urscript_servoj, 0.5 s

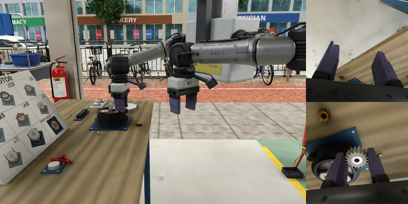R joints 71 27 -77 103 74 -98 116, 493 -71 113, 1 1 -100, 67 74 1, 38. L joints 94 57 -97 128 90 -86 -14, 407 235 169, 0 0 -100, 100 9 0, 60. Torso joints 335. Base. Camera 880 806 399, -51 -82 -27, -85 53 -1
servoj([1.2425, 0.4626, -1.3393, 1.8054, 1.2971, -1.7070, 2.0245]) # right
rq_move(153) # right
servoj([1.6390, 0.9925, -1.6878, 2.2305, 1.5644, -1.5013, -0.2444]) # left
rq_move(93) # left
set_torso([0.335])
set_base([0.000, 0.000, 0.0000])

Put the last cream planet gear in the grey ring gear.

servoj([1.2124, 0.6519, -1.2917, 1.9041, 1.3193, -1.7093, 2.1605]) # right
rq_move(255) # right
servoj([1.6401, 0.9921, -1.6876, 2.2301, 1.5654, -1.5029, -0.2446]) # left
set_base([0.000, 0.000, 0.0001])
